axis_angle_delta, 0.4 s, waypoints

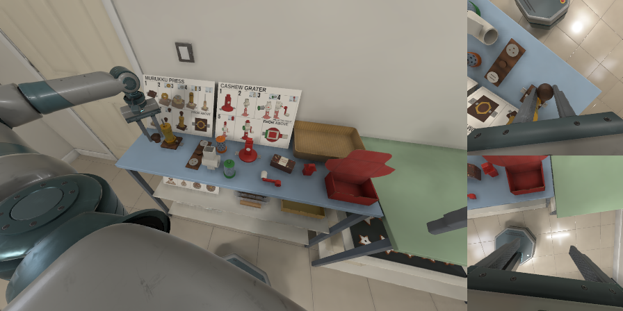R 416 -369 282, 0 0 -100, 0 -100 0, 128. L 413 609 146, 1 0 -100, -88 47 -1, 40. Base. Head 29 50. Camera 121 38 641, 56 31 -77, 48 -88 0

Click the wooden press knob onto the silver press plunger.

right position: 0.0 0.0 0.0; rotation: 0.78 -0.63 0.01 0.1
left position: 7.6 3.4 8.2; rotation: 0.00 0.10 0.99 6.4; gripper: 0.1
base: 0.0 0.0 0.0
